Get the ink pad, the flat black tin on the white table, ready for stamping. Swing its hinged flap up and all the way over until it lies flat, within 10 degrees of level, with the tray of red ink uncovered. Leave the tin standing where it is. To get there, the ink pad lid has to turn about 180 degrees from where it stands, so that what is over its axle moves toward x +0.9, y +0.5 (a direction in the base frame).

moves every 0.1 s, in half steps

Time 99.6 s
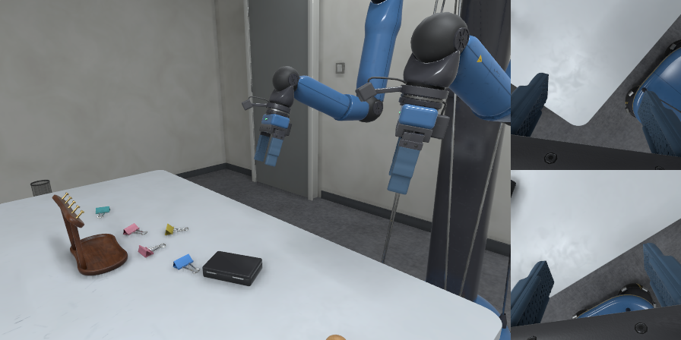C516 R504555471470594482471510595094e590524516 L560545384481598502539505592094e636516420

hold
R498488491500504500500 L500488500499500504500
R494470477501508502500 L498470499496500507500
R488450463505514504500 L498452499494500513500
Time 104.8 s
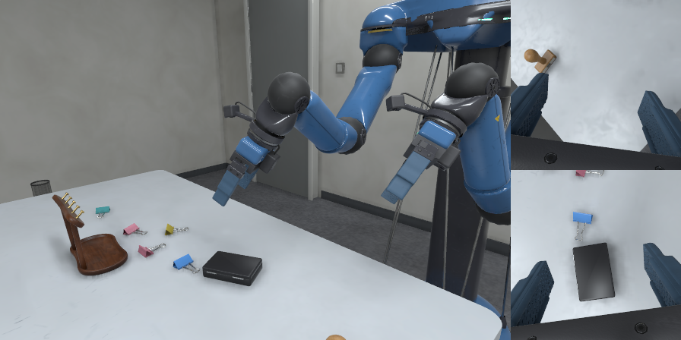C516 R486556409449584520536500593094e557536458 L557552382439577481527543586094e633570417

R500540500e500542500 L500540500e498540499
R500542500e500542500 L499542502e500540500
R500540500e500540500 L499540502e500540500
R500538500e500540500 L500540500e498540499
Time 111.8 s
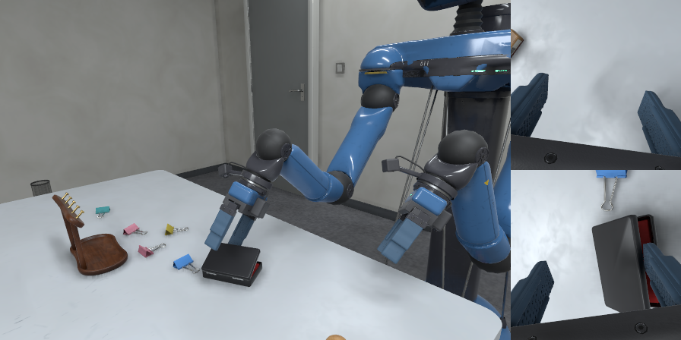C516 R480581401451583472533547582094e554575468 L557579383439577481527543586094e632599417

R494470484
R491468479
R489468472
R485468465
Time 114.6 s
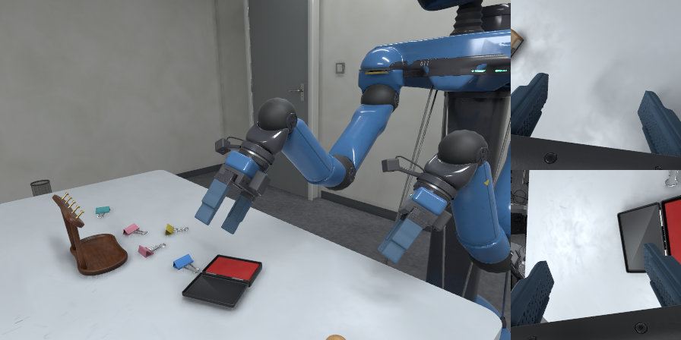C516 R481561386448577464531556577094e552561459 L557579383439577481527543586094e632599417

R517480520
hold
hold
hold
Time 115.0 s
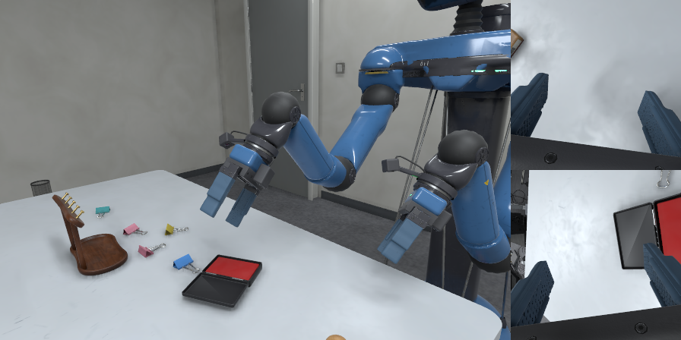C516 R482560388448578465531556577094e552562459 L557579383439577481527543586094e632599417

hold
hold
hold
hold
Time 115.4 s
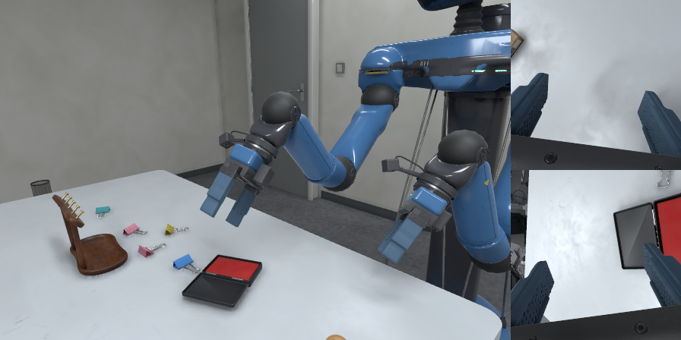C516 R482560388448578465531556577094e552562459 L557579383439577481527543586094e632599417

hold
hold
hold
hold
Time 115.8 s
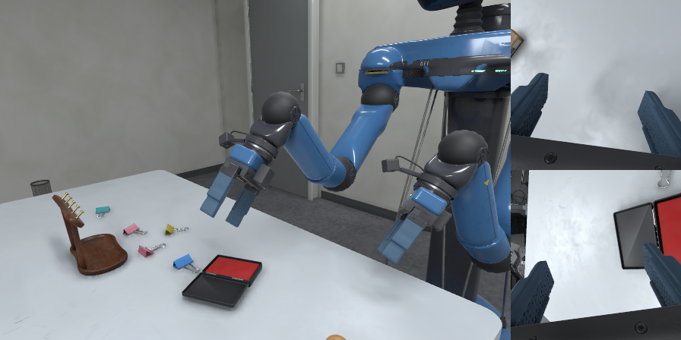C516 R482560388448578465531556577094e552562459 L557579383439577481527543586094e632599417

done
